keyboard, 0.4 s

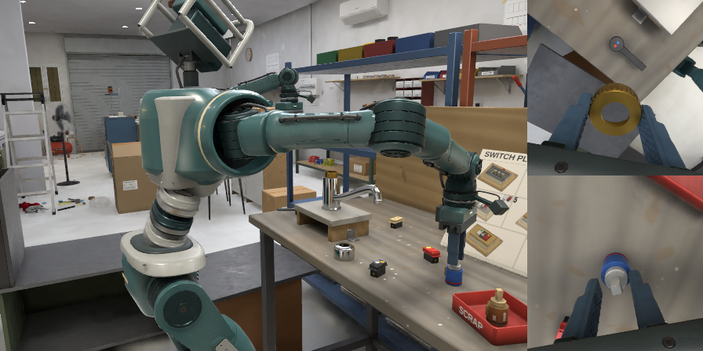R 423 367 879, -1 100 -1, -66 -1 -75, 30. L 90 146 1489, 0 100 -1, -62 0 -79, 49. Base. Camera 1232, 0 19 98, 100 3 0

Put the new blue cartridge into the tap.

R> s1 L> x10
